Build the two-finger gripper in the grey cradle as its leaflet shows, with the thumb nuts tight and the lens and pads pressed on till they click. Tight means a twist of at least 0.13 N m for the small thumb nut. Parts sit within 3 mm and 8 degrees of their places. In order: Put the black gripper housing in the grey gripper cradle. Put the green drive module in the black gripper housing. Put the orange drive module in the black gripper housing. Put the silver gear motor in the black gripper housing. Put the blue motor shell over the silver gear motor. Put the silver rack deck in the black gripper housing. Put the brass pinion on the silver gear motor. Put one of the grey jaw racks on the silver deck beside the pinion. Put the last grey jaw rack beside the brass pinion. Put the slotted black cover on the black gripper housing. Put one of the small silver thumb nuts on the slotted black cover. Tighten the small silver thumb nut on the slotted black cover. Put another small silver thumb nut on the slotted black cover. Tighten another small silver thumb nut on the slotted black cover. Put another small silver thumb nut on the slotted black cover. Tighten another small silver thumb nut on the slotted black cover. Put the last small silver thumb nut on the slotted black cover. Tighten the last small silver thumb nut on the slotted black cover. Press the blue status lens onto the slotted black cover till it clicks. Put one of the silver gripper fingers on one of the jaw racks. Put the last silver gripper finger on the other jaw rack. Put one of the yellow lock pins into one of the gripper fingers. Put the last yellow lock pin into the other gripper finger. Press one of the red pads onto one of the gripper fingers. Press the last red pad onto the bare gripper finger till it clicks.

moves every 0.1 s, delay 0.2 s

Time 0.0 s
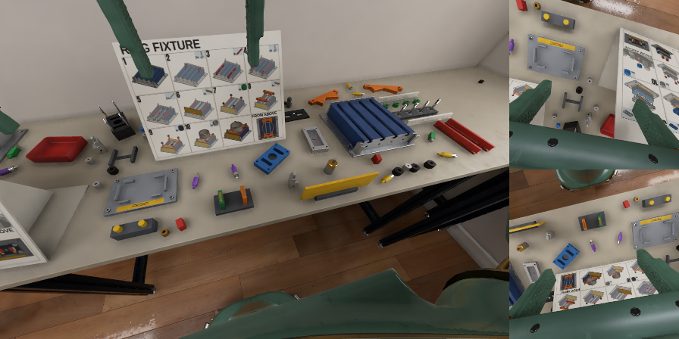C553 R484521302500600499403500476110e555485300 L398539295500600501403500476110e372506230

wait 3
Re501498501 Le499497499
R500501500e501496501 Le499495499
Re502495501 L501501499e499494498
Re502494502 Le499494498
Re502493502 Le499492498
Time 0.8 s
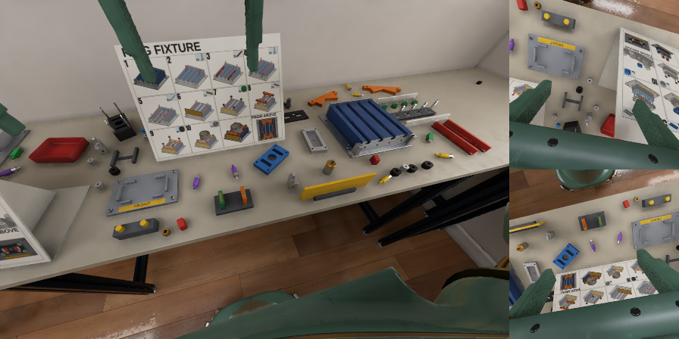C553 R484524303500600499403500476110e555486301 L397541296500600501403500476110e372507231

Re502492501 Le499491497
R501501499e502491501 L500500499e499490497
Re502491501 Le500489497
Re502491501 Le500489497
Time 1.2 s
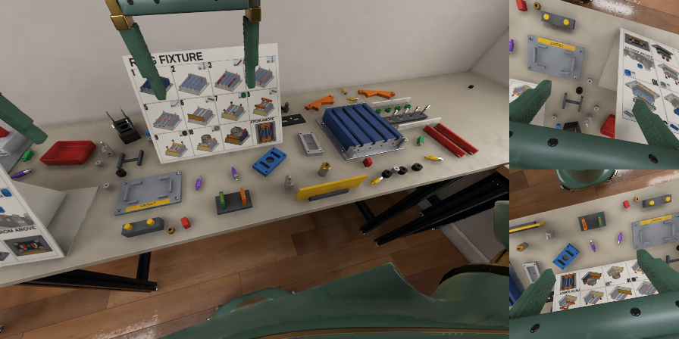C553 R483531306500600499403500476110e555490305 L397549300500600501403500476110e371510233

Re501491501 Le500489497
Re501490501 Le500488497
Re501490501 Le500488497
R501499499e501489500 L501499499e500487497
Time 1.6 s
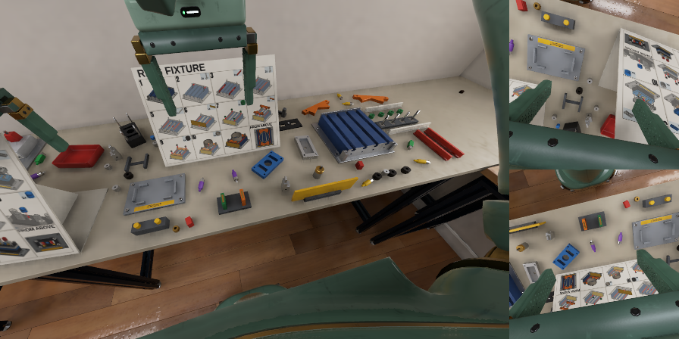C553 R483540310500600499403500476110e555495309 L396558303500600501403500476110e370514236

Re501490500 Le500488498
Re501491500 Le500488498
Re500491500 L500499499e500488498
Re500492500 L500498499e500490498
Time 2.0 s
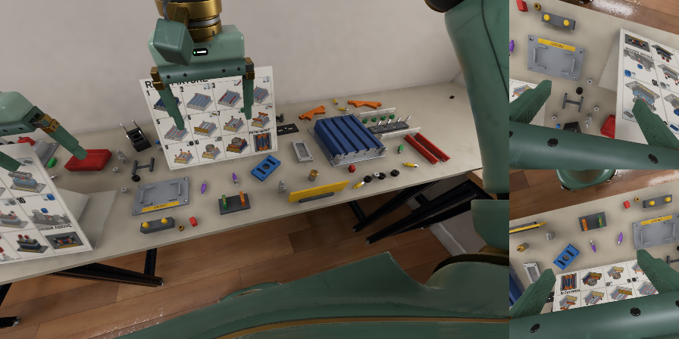C553 R482549314500600499403500476110e554500313 L395567307499600500403500476110e369518239

R500499499e500494500 Le500492499
R500499499e500495500 Le500493499
Re500496500
hold
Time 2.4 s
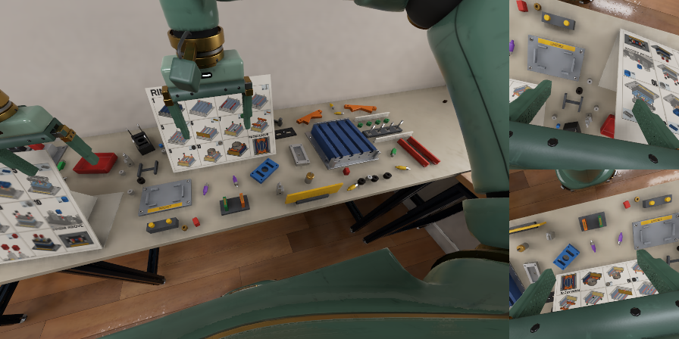C553 R481557316500600499403500476110e554504315 L394574309500600501403500476110e369521241

hold
hold
hold
hold
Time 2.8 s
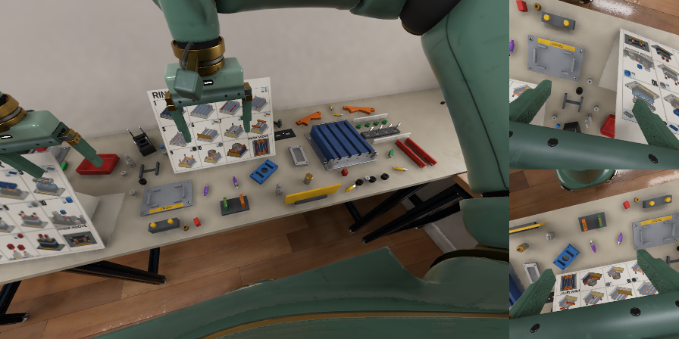C553 R481559317500600499403500476110e554505316 L394577310499600501403500476110e368522242

R516500498500502500500 L488493494
R533502497500503500500 L474487490500500500495
R545503495500505500500 L470485488500504500500
R552504494500506500500 L472486489500509500490
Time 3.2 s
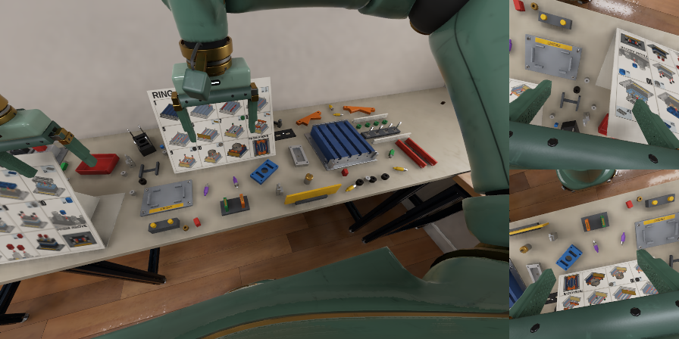C553 R486559316500600499402500478110e557505316 L390575308500600501403500476110e368521240

R555505494500506500500 L477489492500514500500
R556505495499506499500 L483492494500517500490
R556505495499506499500 L486493494500518501500
R555504494500506499500 L487493494500519501491
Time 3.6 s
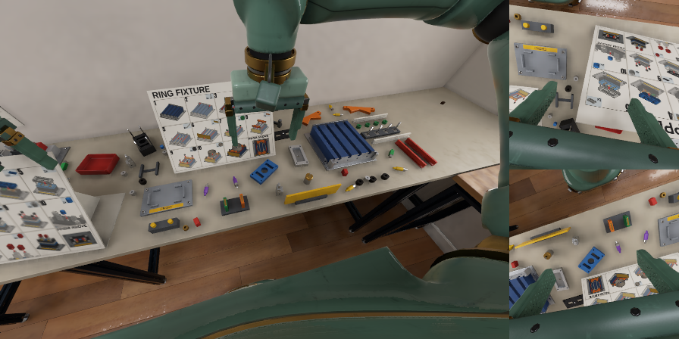C553 R508561314499600500401499486110e578507314 L379569305500600501400500492086e366523233

R556504494500506499500 L486493494500519500500
R556505494500507499500 L485493494500519500491
R554505494499506499500 L486493495500519501500
R551504495499506499500 L487493495500517501500
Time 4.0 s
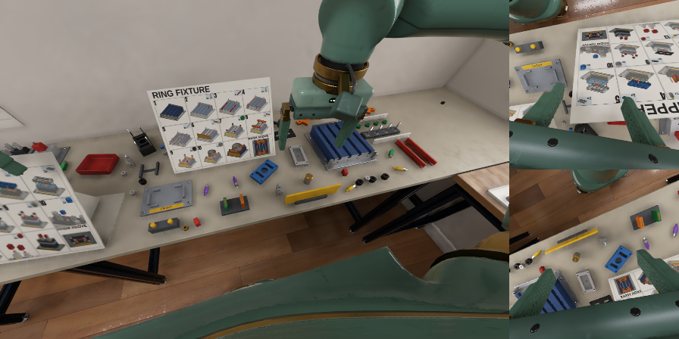C553 R532563313499600500400499496110e602512305 L372567302500600501402500521068e365524231

R543504496500505499500 L492496496500510500500
R532503497500504499500 L497498499500503500500
R517501498 L499500500
hold
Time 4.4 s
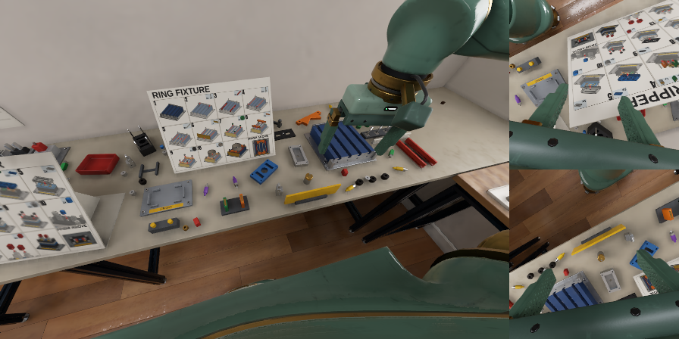C553 R552565311499600500400499504110e620520290 L368564300500600501408500540068e364525229

hold
hold
hold
hold
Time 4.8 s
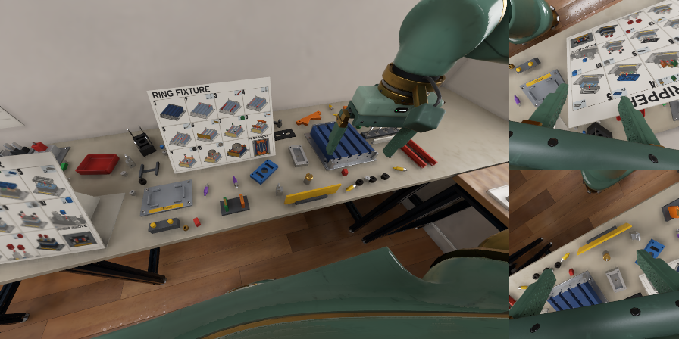C553 R555566310500600500400500505110e623522286 L368565301500600501408500540068e365525229

R501499500 L501499500
R501499499
hold
L500499499
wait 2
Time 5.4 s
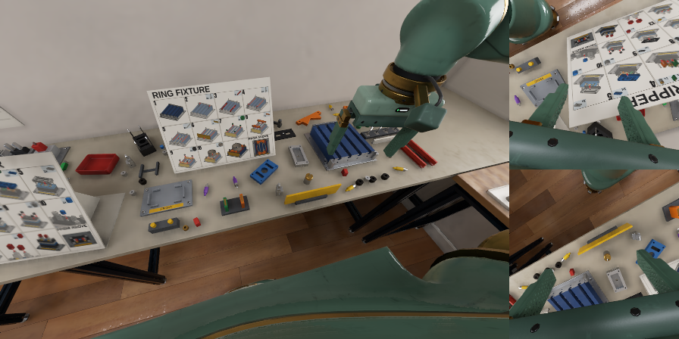C553 R555566310500600500400500505110e623522286 L368564301500600501408500540068e364525229

B501500498
R501500500 B505498491
B509496482
B514494473
B518492464
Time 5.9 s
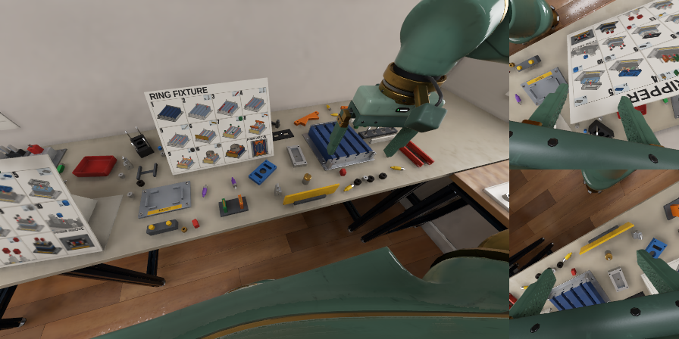C553 R555565310500600500400500505110e623522287 L368564301500600501408500540068e365525230

B521491458
B524489452
B526488448
B527488446
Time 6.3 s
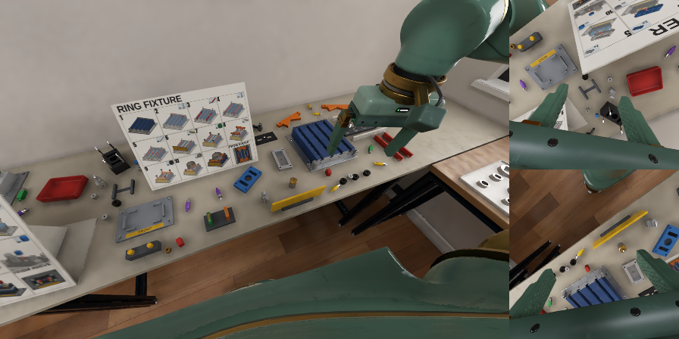C553 R555566310500600500400500505110e621522287 L368564301500600501408500540068e364525225

B527488447
B526488448
R500499499 B525489451
B522490456
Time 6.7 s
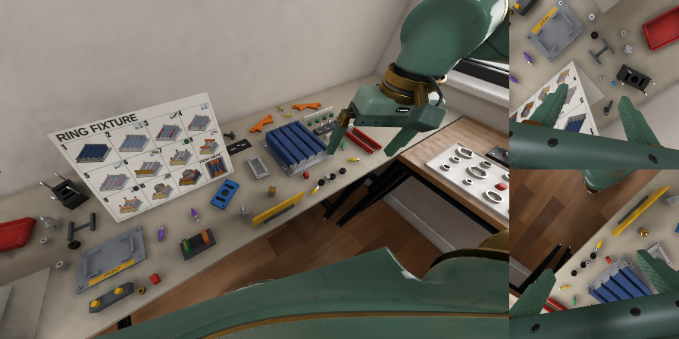C553 R555566310500600500400500505110e621522287 L368564300500600501408500540068e364525225

B519492463
B515494471
B510496480
B505498490
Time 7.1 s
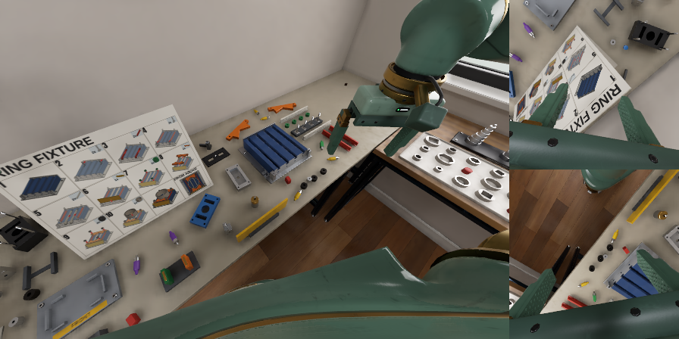C553 R555566310500600500400500505110e622522286 L368564300500600501408500540068e364525226

hold
hold
hold
hold
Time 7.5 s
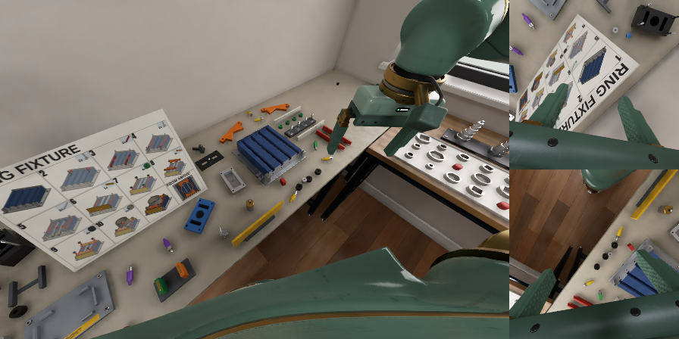C553 R555565310500600500400500505110e623522286 L368564300500600501408500540068e364525229

hold
hold
L498500499500501500500
L489502496500507500500
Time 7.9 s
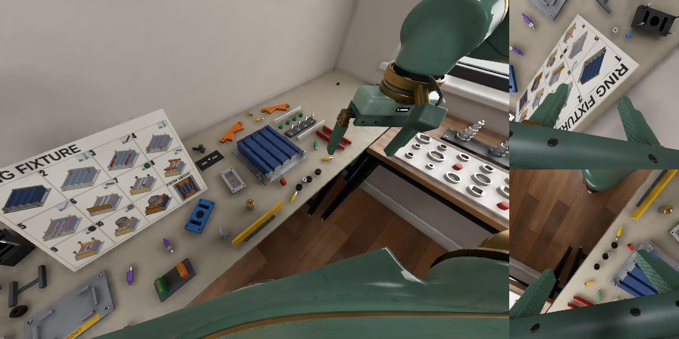C553 R555566310500600500400500505110e623522286 L368564300500600501408500540068e364525229

L479504492500514500500
L473506489500518500500
L471507488500519500500
L472508488500519500500
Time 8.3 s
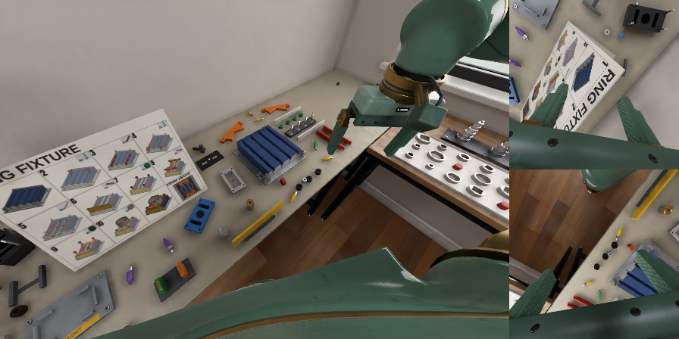C553 R555566310500600500400500505110e623522286 L362566298500600501415500553068e364526227

L473510487500519501500
L475512487500519501500
L475514488500519500500
L476516489501519500500
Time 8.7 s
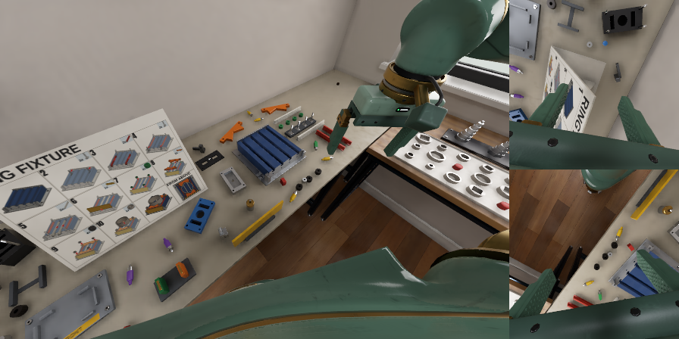C553 R555565310500600500400500505110e623522286 L349570293500600500434500575068e363530223

L478518490501519501500
L479520491500519501500
L480522492500519500500
L480523493500519500500
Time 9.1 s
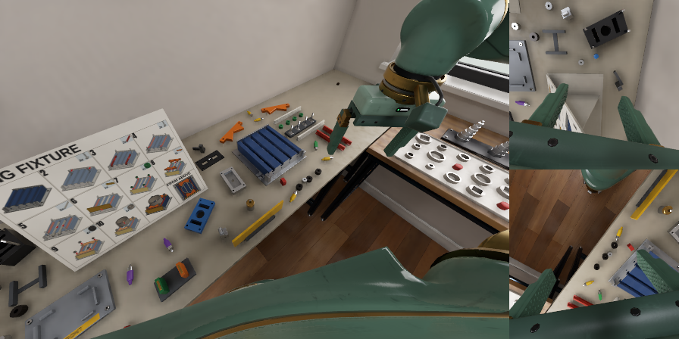C553 R555565310500600500400500505110e623522286 L339578289500600501459499591068e363533220

L480523493500519501500
L481523493501519501500
L482524494501519500500
L482525495500519500500
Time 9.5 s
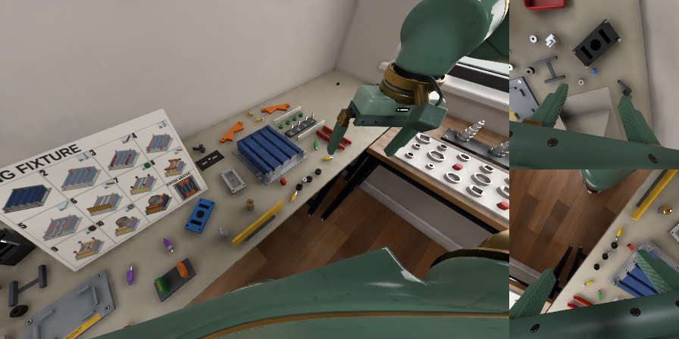C553 R555565310500600500400500505110e623522286 L330588285500600500487500599068e363536220

L482525496500519501500
L482525497501519501500
L482524497501519500500
L483523498500518500500
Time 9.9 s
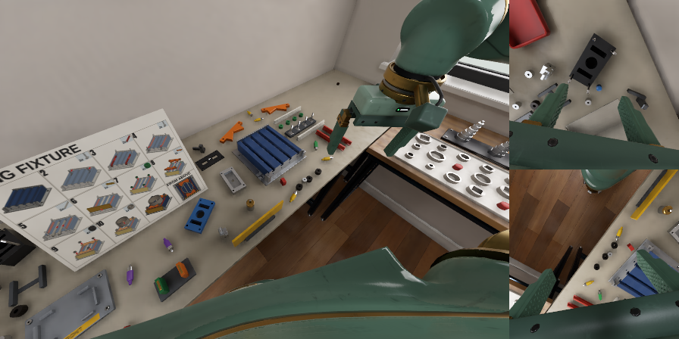C553 R555565310500600500400500505110e623522286 L322599283500600500516500599068e363539223

L486521498500515501500
L492512499500509501500
L497503500
hold
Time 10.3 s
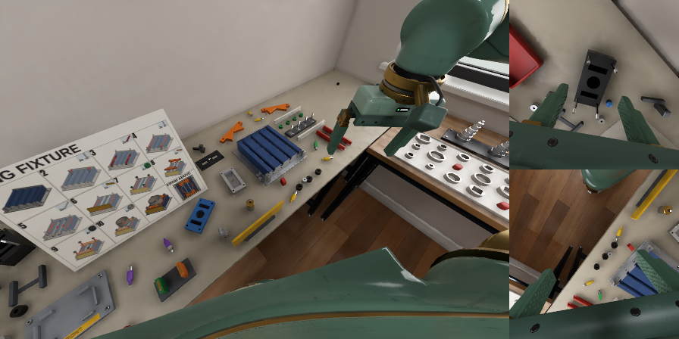C553 R555565310500600500400500505110e623522286 L315609282500600500539500592068e364543229

hold
hold
hold
hold
L500499501
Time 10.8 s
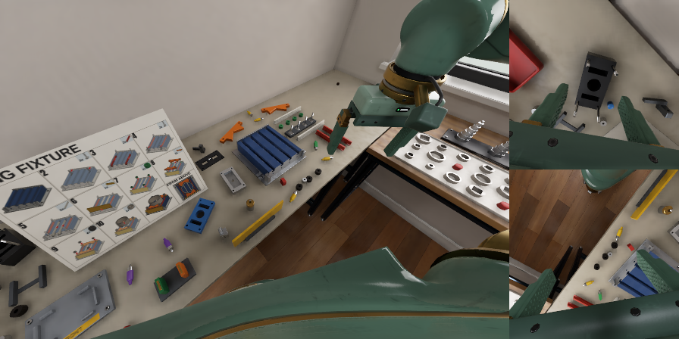C553 R555565310500600500400500505110e623522286 L315609282500600500540500591068e364544230

hold
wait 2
L505504499500502500500
L509509498500503500500
L509510497500503500500e499499490
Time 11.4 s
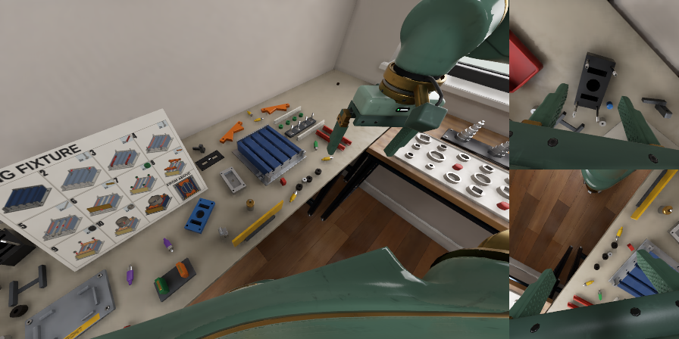C553 R555565310500600500400500505110e623522286 L315609283500600500540500592068e364544230

L508508497501502500500e498498491
L506504498e498498495
hold
hold
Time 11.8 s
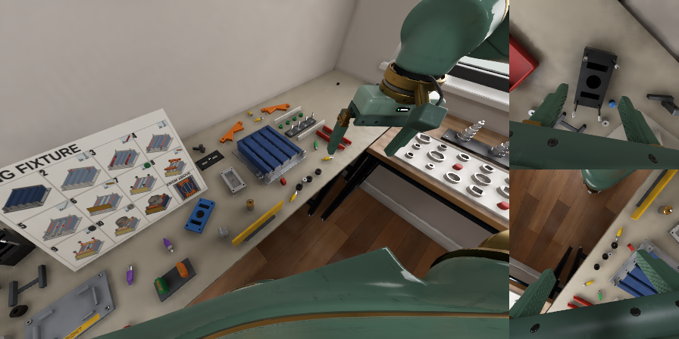C553 R555565310500600500400500505110e623522286 L318613282500600500544500590068e363543226

L500500500
L500501500
L500507500500501500500
L500514499
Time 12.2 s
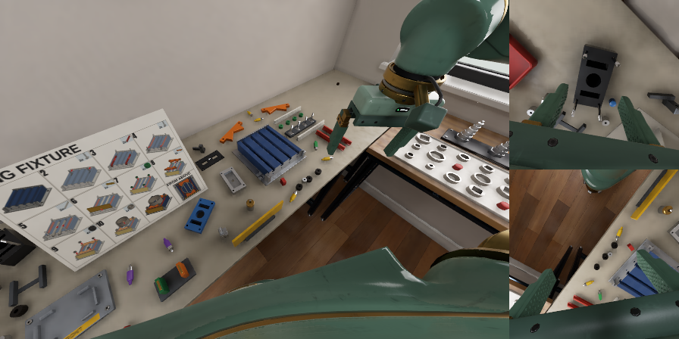C553 R555566310500600500400500505110e623522286 L319614282500600500544500590068e363543226

L500518499
L500518500
L500518500
L500518499
